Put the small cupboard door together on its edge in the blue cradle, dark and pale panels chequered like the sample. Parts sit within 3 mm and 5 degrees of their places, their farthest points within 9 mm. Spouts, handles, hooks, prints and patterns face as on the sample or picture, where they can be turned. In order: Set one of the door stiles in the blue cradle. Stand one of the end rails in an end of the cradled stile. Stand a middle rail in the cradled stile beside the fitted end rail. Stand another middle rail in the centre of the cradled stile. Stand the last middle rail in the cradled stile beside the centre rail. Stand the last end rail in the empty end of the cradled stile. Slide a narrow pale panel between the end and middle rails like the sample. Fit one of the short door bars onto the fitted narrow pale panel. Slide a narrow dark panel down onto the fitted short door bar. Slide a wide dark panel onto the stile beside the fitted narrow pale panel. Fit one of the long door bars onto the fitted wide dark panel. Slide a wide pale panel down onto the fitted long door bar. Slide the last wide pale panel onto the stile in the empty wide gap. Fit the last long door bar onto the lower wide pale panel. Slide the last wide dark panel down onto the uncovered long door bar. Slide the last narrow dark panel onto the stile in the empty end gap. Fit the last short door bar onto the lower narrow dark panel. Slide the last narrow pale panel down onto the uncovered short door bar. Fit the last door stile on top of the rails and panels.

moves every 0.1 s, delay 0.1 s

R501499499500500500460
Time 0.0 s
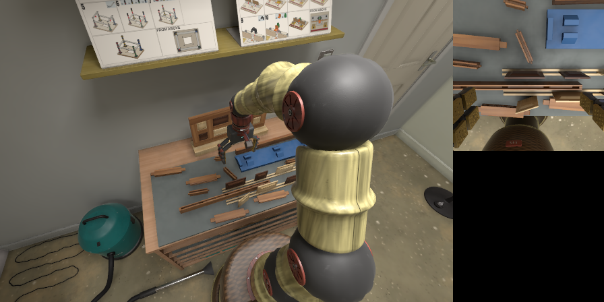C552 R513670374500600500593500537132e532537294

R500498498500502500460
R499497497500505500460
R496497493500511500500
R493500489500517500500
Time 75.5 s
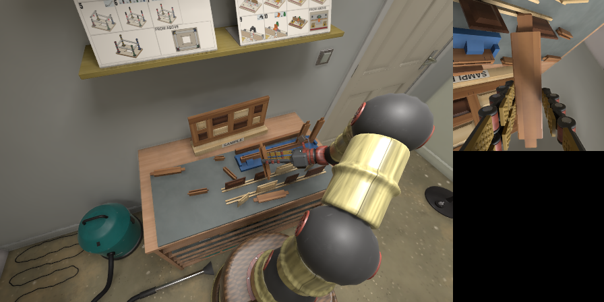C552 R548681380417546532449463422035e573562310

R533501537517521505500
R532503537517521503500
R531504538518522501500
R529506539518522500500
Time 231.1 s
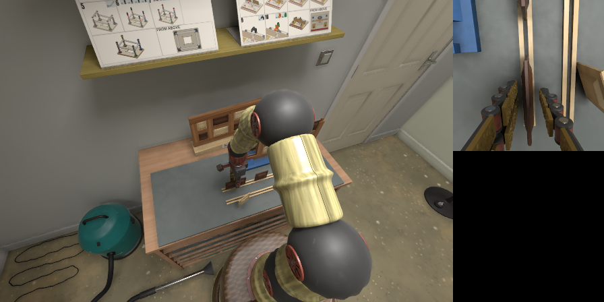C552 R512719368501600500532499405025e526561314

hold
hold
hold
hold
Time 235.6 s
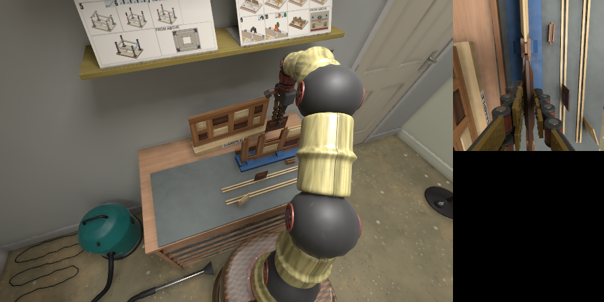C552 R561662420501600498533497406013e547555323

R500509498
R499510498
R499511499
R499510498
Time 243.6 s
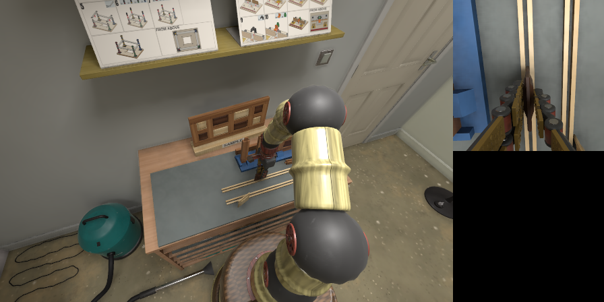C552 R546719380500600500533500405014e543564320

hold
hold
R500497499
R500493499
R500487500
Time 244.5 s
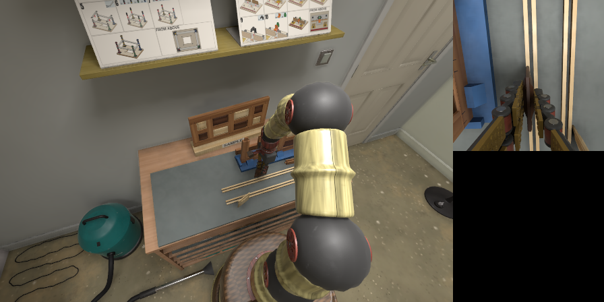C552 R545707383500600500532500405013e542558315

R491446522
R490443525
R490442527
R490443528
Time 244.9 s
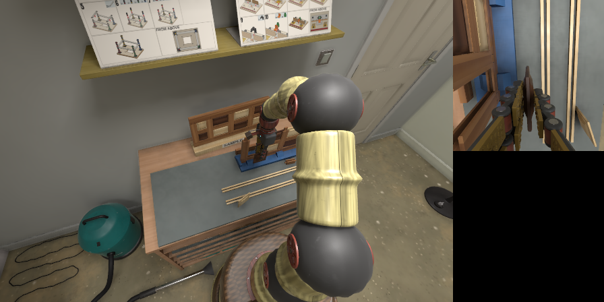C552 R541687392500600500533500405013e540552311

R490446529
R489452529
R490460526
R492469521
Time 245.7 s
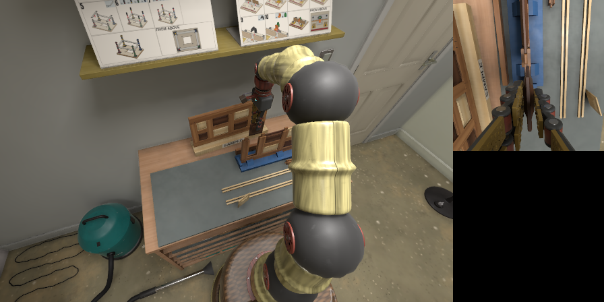C552 R535659410500600500533500406013e538549313

hold
hold
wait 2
R500501499
R500503499499499500500
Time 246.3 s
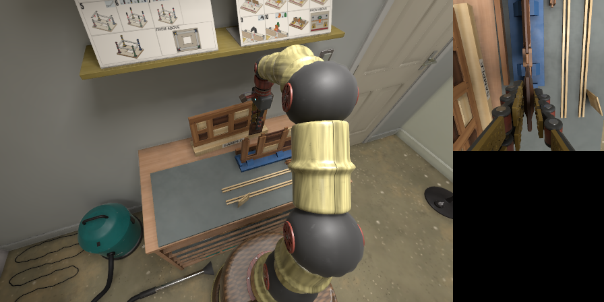C552 R535659411500600500533500406013e538549314

R500505498
R500505499
R500507498
R500508498
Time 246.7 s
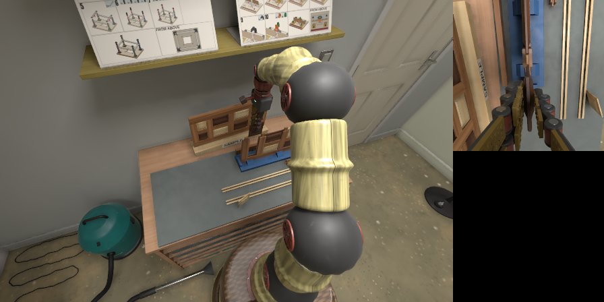C552 R535662411500600499534499406013e538550315

R500510498
R500511499
R500511499
R500510499
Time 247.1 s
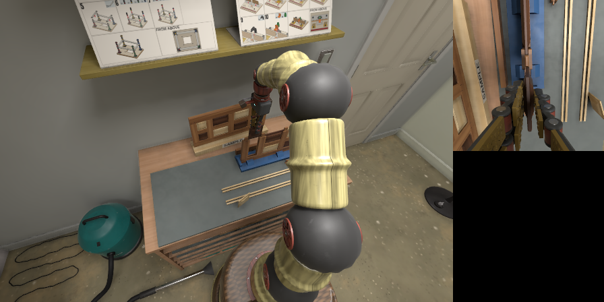C552 R535667411500600499534499406013e538551316

R500505499
hold
hold
hold
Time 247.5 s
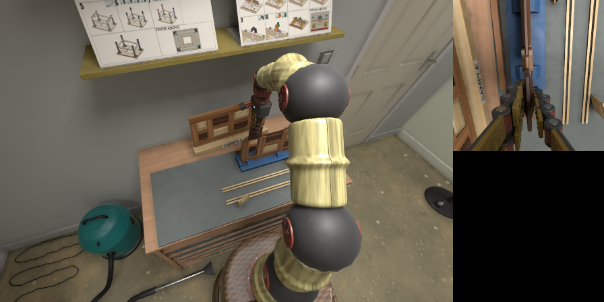C552 R535669411500600499534499406013e538552317

hold
R499502499
R499508499
R500517498
R500524498
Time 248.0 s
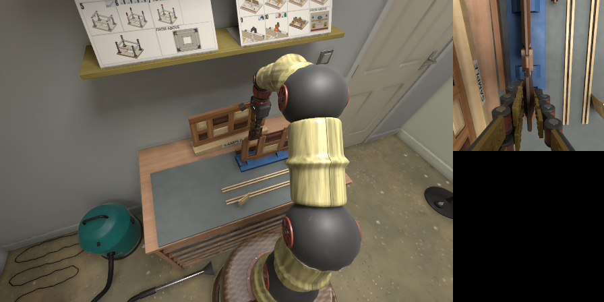C552 R534671411500600499534499406013e538553318

R500533499
R500540499
R500545499
R500544499
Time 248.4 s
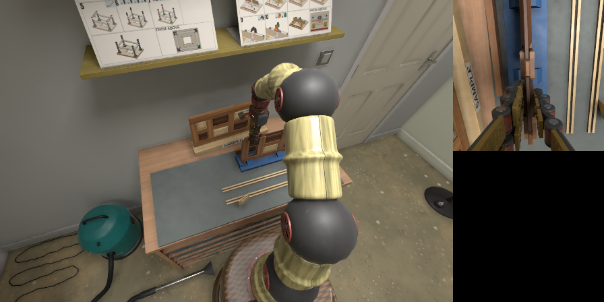C552 R535685411500600498533498406013e538558323

R500537498
R500528498501501500500
R500518498
R500512499
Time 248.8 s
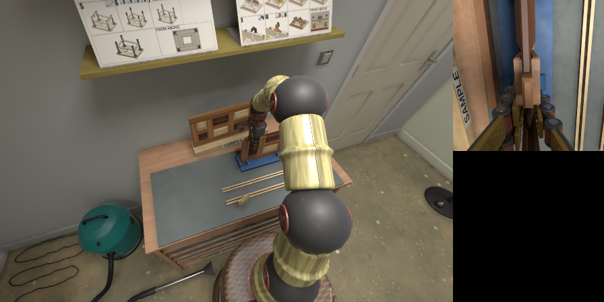C552 R535702410500600499533499405013e538566330

R500507499
R500505499
R500504499
R500504499
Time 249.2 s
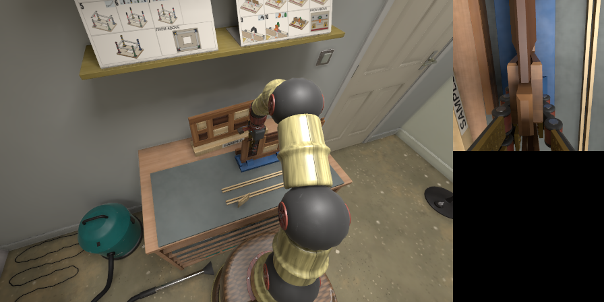C552 R535706410500600499533499405013e538567331

hold
hold
R500500498500500500520
hold
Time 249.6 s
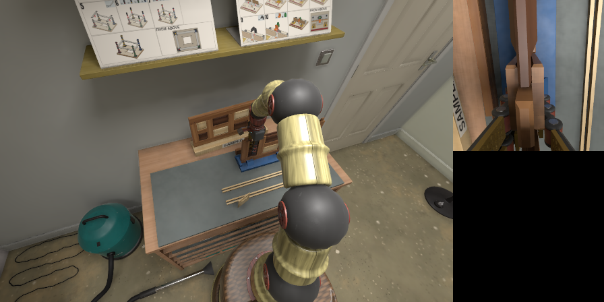C552 R535707411500600499533499405013e537568332

hold
hold
hold
hold
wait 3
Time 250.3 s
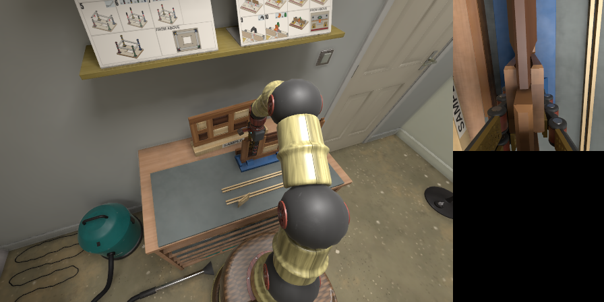C552 R535707410500600499533499405028e537568332

hold
R499497499
R499493499
R500486499
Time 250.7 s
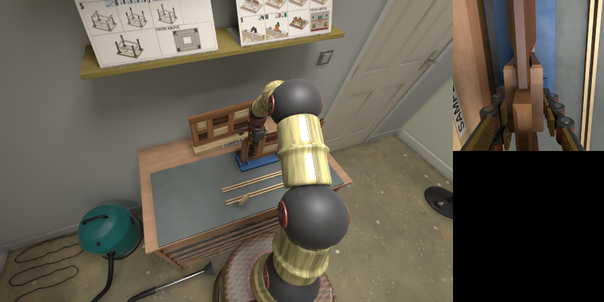C552 R535707410500600499533499405033e537568332

R500475499
R500465499
R500452498
R501444498
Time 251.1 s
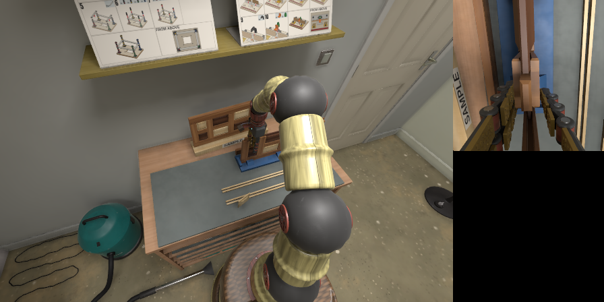C552 R535696410500600499533499405033e538561326

R505438499
R511440498
R521449498499501500500
R532462497
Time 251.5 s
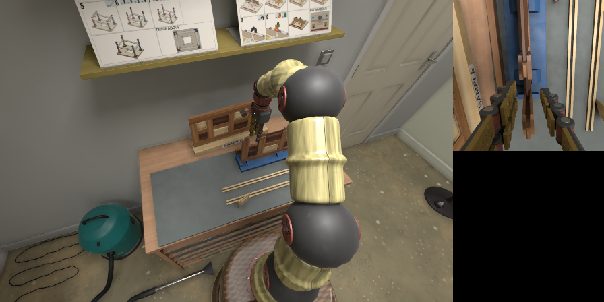C552 R537675410500600500533500406033e539553319

R544480497499502500500
R552494497500502500500
R557511496
R558522496500501499500
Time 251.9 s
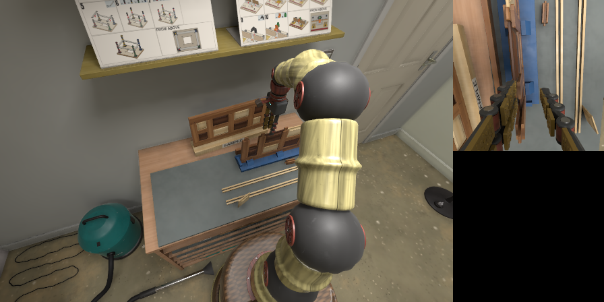C552 R556666410499600499530500405033e547551316

R555532496500502499500
R550538497
R544545497501502499500
R538550496
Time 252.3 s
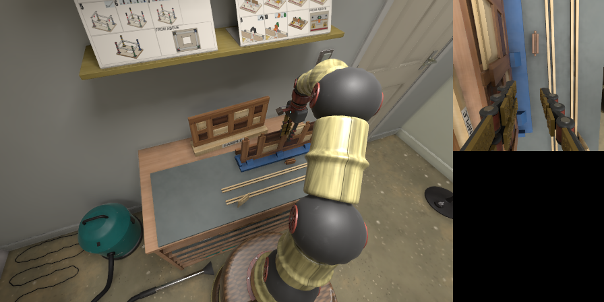C552 R576677409499600499528499404033e554556321

R529553496501501499500
R522552498501501499500
R514546498501501499500
R508538498501501499500
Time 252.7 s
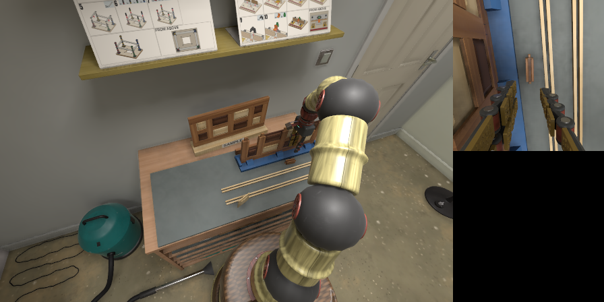C552 R589699408499600499527500404033e562566329

R504525499
R501516498
R500506499
hold
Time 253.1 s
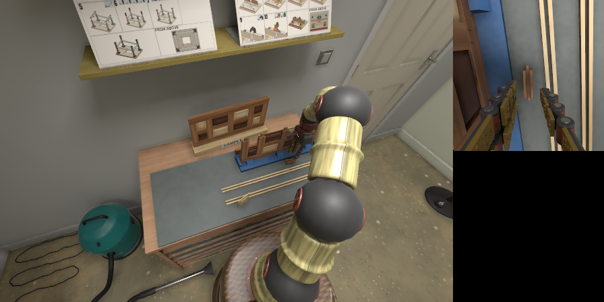C552 R592711408500600500526500403033e565573333

hold
hold
R499502499
R499506499
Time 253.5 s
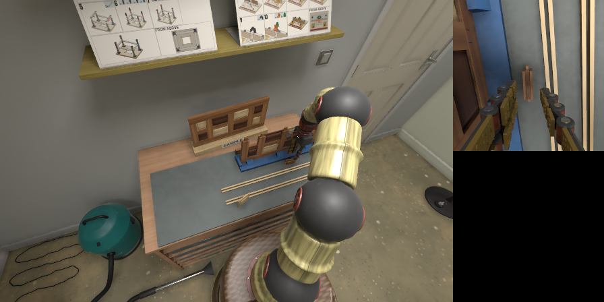C552 R592712408500600500526500403033e565573333

R499512499500501500500
R499516499
R499520499
R499519498
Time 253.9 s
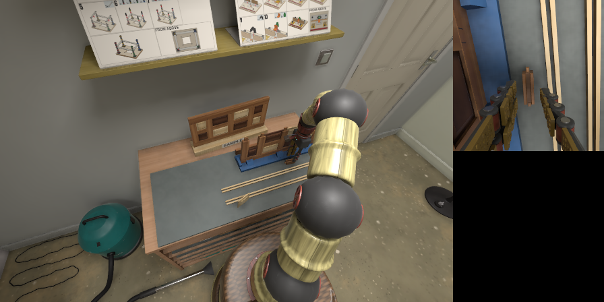C552 R592718408500600500525500403033e566576335

R500514499
R500509498
R500503499
hold
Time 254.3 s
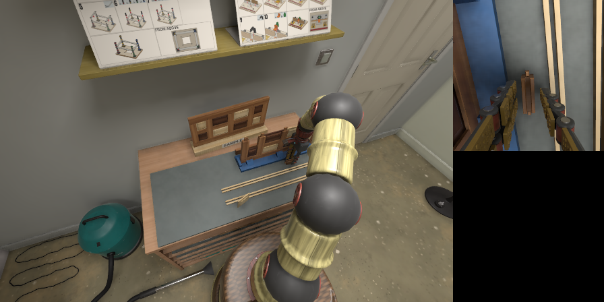C552 R592725408500600500525500403033e567580338

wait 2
R499498499500500500476
Re497509496
hold
Re498507497
